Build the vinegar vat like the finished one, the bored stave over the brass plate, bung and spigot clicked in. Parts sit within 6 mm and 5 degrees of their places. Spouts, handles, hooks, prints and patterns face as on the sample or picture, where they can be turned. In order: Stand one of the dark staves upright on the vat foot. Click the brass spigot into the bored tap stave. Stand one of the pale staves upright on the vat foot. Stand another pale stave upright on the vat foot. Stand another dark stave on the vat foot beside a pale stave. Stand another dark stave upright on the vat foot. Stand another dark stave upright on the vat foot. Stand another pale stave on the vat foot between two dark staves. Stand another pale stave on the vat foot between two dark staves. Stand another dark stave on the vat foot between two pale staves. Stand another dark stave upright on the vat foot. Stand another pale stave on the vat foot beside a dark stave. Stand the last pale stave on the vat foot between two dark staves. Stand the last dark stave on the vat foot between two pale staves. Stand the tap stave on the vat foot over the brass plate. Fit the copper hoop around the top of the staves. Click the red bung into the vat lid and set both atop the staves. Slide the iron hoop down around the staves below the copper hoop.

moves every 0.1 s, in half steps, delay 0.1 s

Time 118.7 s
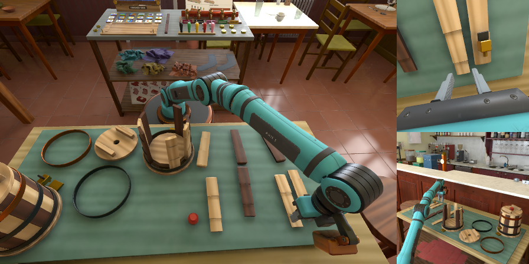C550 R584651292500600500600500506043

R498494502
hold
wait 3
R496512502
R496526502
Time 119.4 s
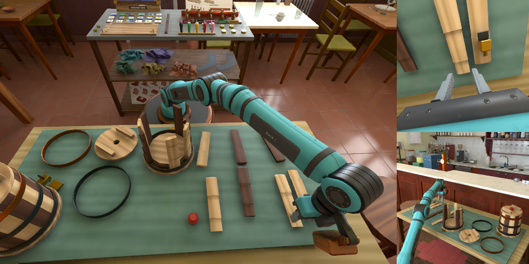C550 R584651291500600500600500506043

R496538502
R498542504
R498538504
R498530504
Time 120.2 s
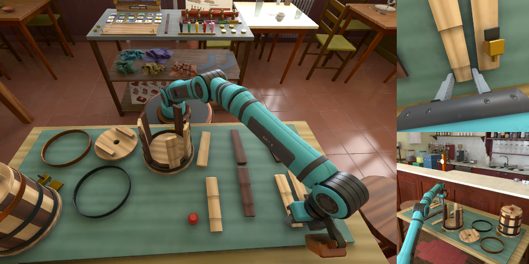C550 R583660291500600500600500506043

hold
R498496502500500500460
R498496502500500500460
R498496502500500500463
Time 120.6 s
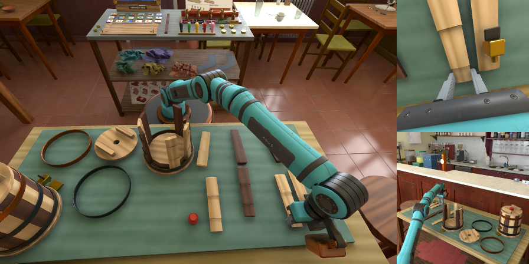C550 R584661291500600500600500506036

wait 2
R498488504
R498478504
R498462504
R498446504498500500500
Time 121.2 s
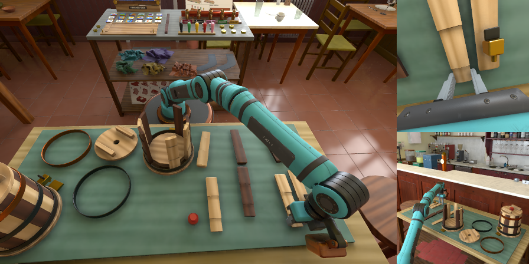C550 R583660291500600500600500506036

R491436510494504504500
R483430515488508507500
R471428526479514513500
R460428536471518519500
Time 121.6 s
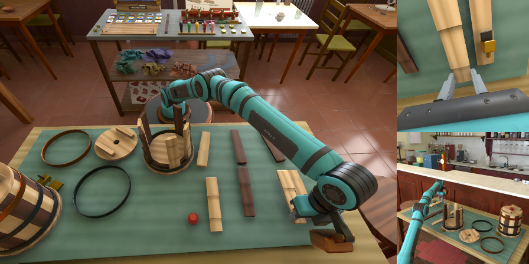C550 R582651292498600497600502503036

R451428547463520521500
R442430556460522524500
R432432566457524525500
R425434573458524525500
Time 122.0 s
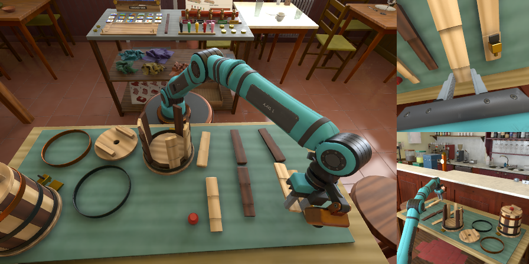C550 R575641299486597480599513491036

R420436583456524525500
R414436590455522525500
R409438597456522525500
R405440601457522525500
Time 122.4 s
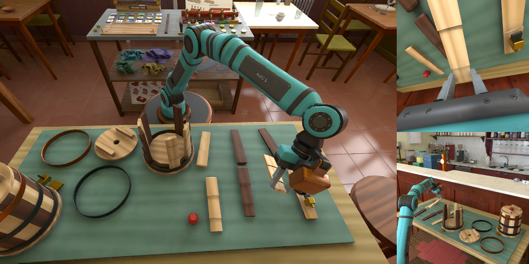C550 R563632310470587461595521475036

R401442605455524525500
R401444607455524523500
R399446612455522524500
R397448613455522522500
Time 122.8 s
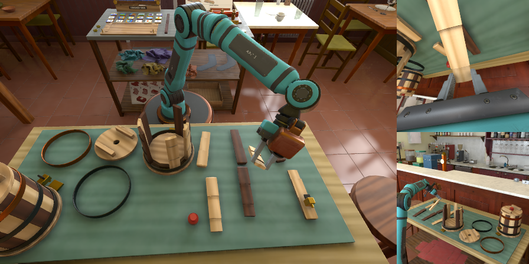C550 R549624325455572447588525459036

R396452614455522522500
R396454614455522522500
R396456613455522523500
R396458611455522523500
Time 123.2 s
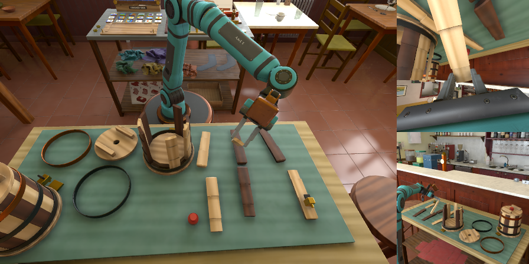C550 R533617342441552438580523444036

R399460609453524524500
R399464604453524522500
R403466598453524522500
R406470593454522522500
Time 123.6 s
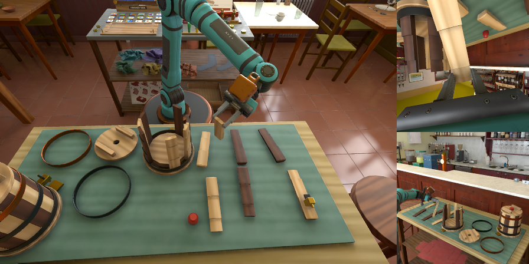C550 R518612358429529436570517431036

R412472582455522520500
R416476572457520521500
R424482556463518519500
R429488541469516516500
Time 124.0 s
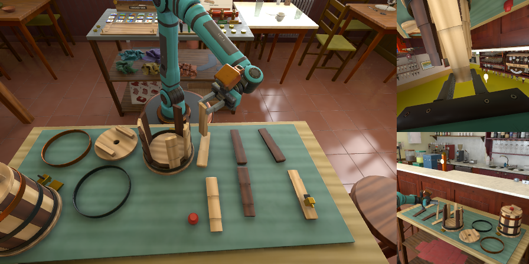C550 R505608370421507439561506421036

R440498520479512512500
R450504501
R462504491
R474504489
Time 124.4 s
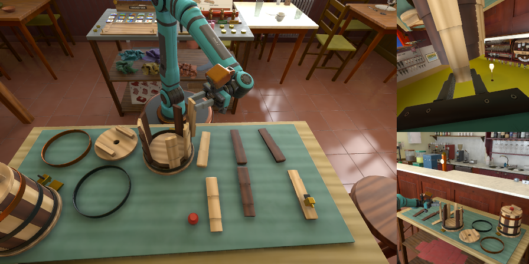C550 R496608372417495444556501417036

R485502494
hold
hold
hold
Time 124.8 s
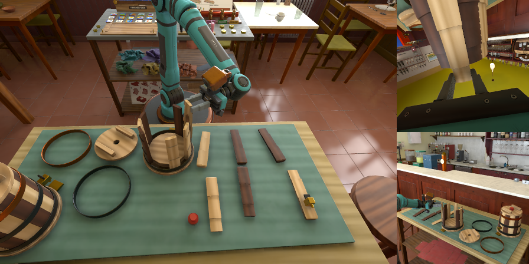C550 R494609371417495444556501417036

hold
R497498501
R494500498
R491502496498498499500
R489504495
R489506498
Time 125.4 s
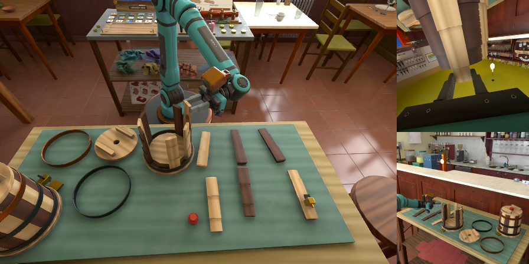C550 R493609370417495444556500417036

R493508500
R494512501
R497512501
R499514502
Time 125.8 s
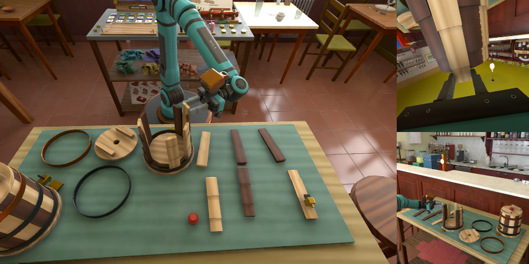C550 R492611370418495443557500418036

R499514502
R498514503
R498514503
R498514503
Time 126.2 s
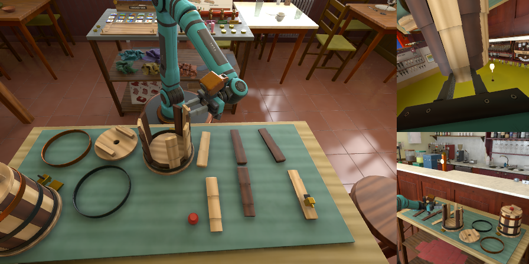C550 R492613370418495443557500418036

R501514503
R501514503
hold
hold
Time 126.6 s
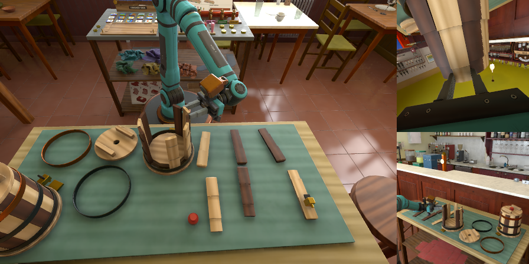C550 R492616370418495443557500418036

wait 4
R499500502
hold
hold
R499500502500500500510
hold
hold
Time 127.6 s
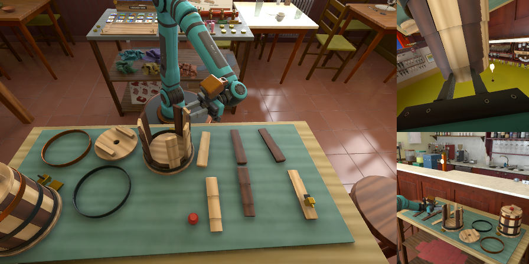C550 R492616370418495443557500418044

hold
R503494507
R508490510
R519480518
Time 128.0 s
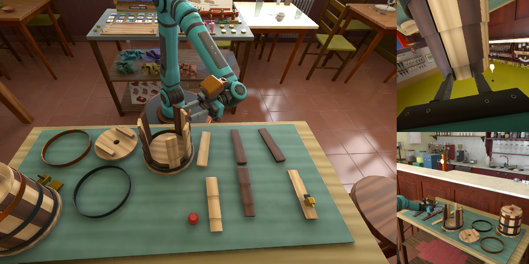C550 R492617370418495443557500418046

R530470523
R548468528500494500500
R565474530503482499500
R583486528507470497500
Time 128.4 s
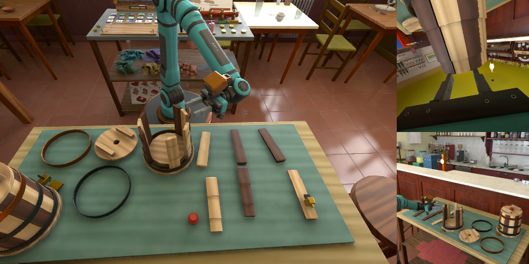C550 R496613372418495443557500418046

R600500525511458495500
R614512523512452494500
R626524523512448495500
R633534522513446496500
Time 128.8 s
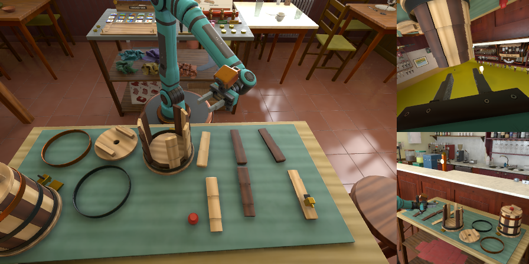C550 R510613376429499430570502429046

R639542521513444494500
R643548521514444495500
R645552524513444494500
R646556523513444495500
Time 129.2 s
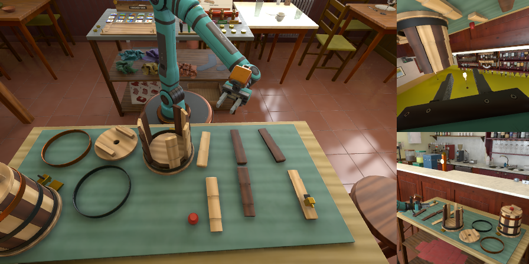C550 R530619379451505413587504451046

R646560524514444493500
R641562524514444492500
R635564523515444493500
R629564523515444494500
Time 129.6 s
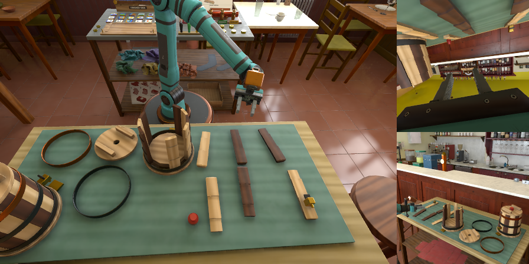C550 R552627382477512404597504477046

R619564523515444494500
R606564523514446495500
R590560522514452496500
R565558517510462497500
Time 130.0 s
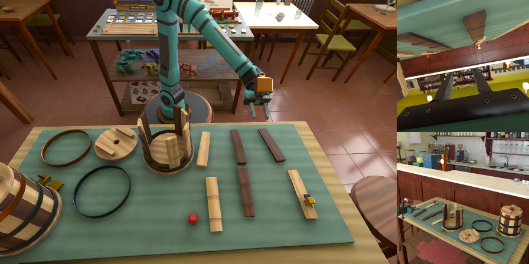C550 R571637385505520402600502505046

R541554513
R519546507504486499500
R507536504
R502522502
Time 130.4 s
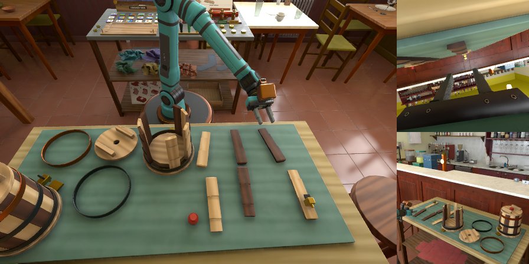C550 R579645387520524405598500521046

R500512502
hold
hold
hold
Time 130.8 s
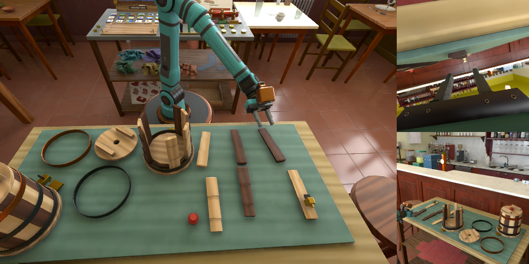C550 R579649387522524405598500522046

hold
R498510502
R498526502
R498538502
R500542502
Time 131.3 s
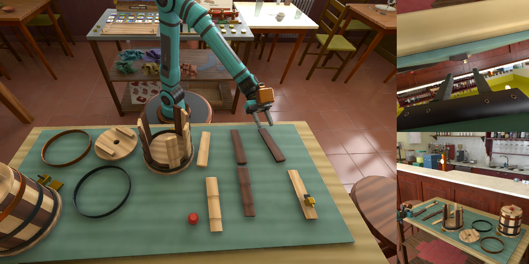C550 R579651387522524405598500522046

R500538502
R500532502
R500522502
R500514502
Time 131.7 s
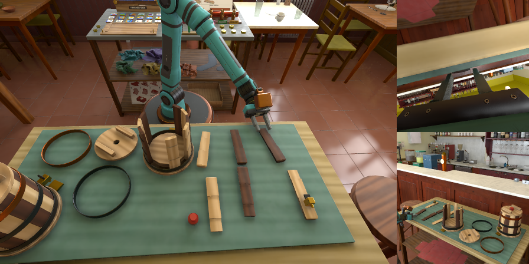C550 R579657387522524405597500522046

hold
hold
hold
R497498503500500500460
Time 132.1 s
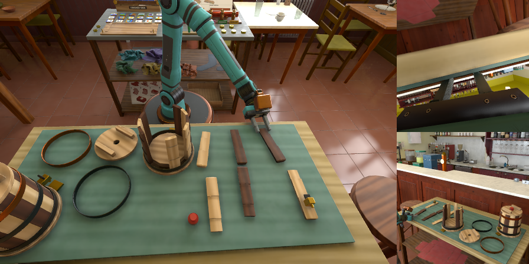C550 R579659387522524405598500522046

R497498503500500500460
R498498502500500500462
hold
R500496502
R500490502
R500480502
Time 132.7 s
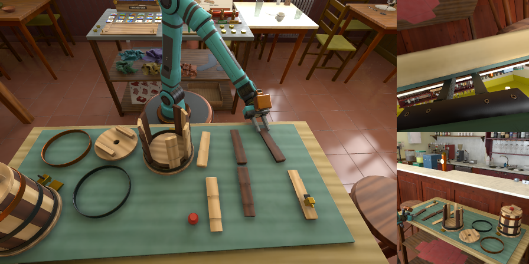C550 R579659387522524405597500522036

R500462502
R498446502
R494434501507502506500
R488430499514504511500
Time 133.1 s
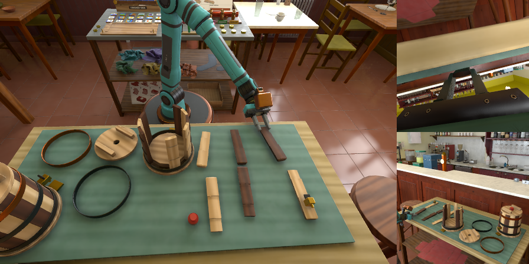C550 R579655387521525406598500522036

R482430496525506518500
R475430493532506523500
R469436490538506524500
R462438484540506524500
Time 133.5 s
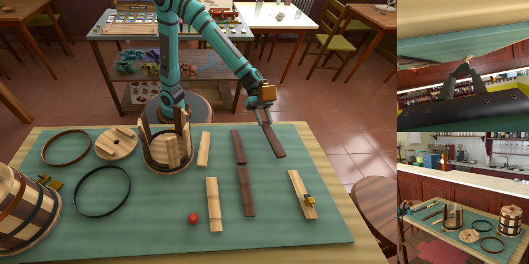C550 R577646386518533407598504520036

R455442479542504524500
R448442474546502525500
R439442466548498525500
R431438458548496524500
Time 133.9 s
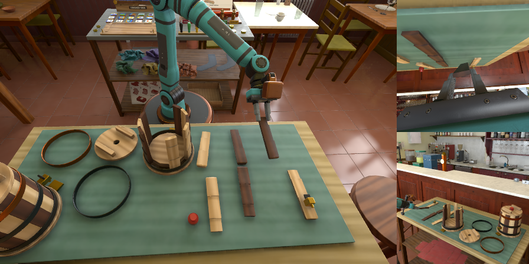C550 R571637383508556418597514519036

R422436450549490522500
R413434440549488521500
R403434433549484520500
R396436426549482520500
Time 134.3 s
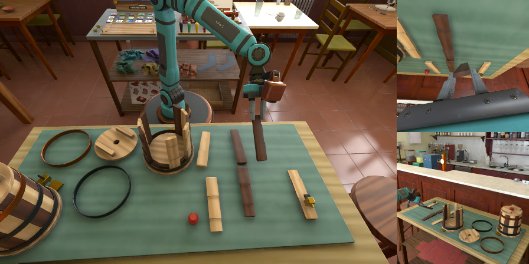C550 R560628375502576435594520526036

R390440422548480519500
R386444419548480519500
R382448418549480517500
R377454417547478517500
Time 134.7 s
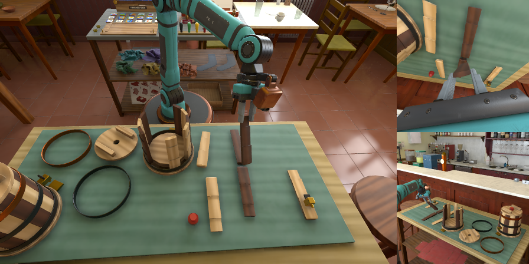C550 R544619363499590457589521540036

R376460416547478517500
R374464417548478517500
R374468422548478517500
R375472427548478518500
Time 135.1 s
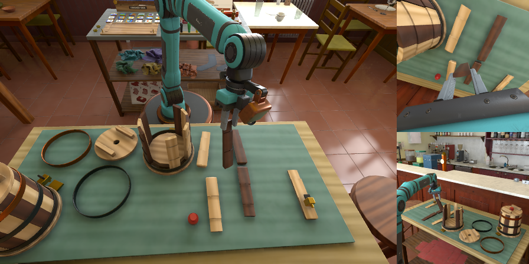C550 R528613352495597477583517553036

R379476438548478519500
R387480447546478518500
R397486464543480518500
R410492478538484515500
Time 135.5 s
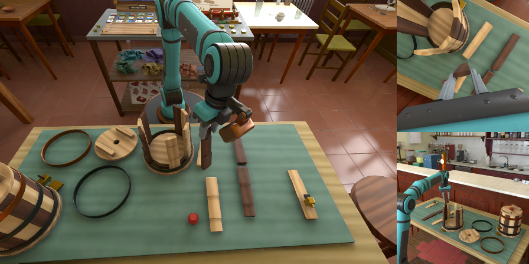C550 R508609340487599504574508567036

R429500499527488512500
R446506514516494507500
R463506522
R475504521
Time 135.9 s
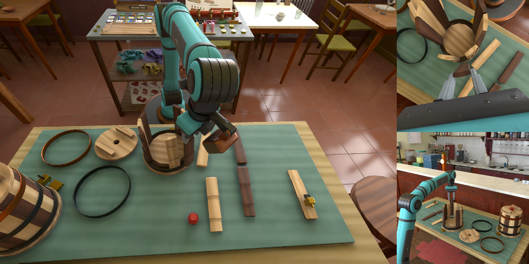C550 R496609338480596519569500573036

R485502514
R493500507
hold
hold
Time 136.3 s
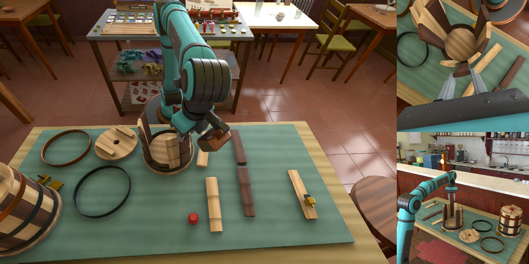C550 R493610340479596519569500573036

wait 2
R497498506501500501500
R494500508
R491504511
R490504512501500501500
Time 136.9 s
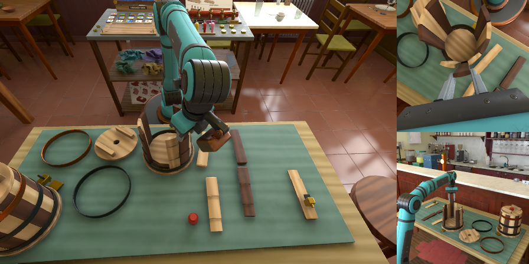C550 R493610340479596520569500573036

R491508511
R496510507
R497512503
R497512503
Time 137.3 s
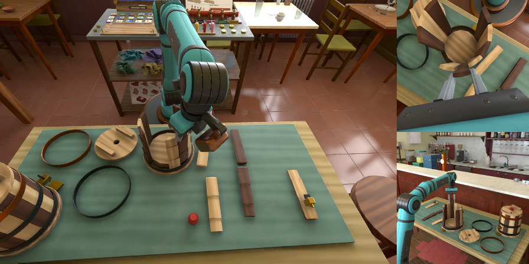C550 R492612342478595520569500573036

R497514503
R497514503
R498514504
R500512503
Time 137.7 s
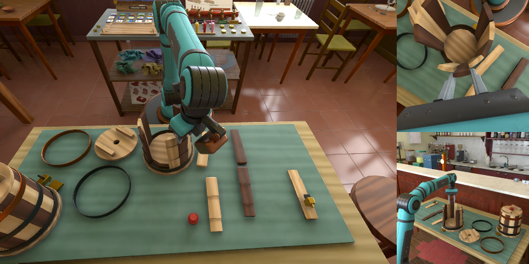C550 R492615342478595520569500573036

R500512503
R500512503
R499512501
hold
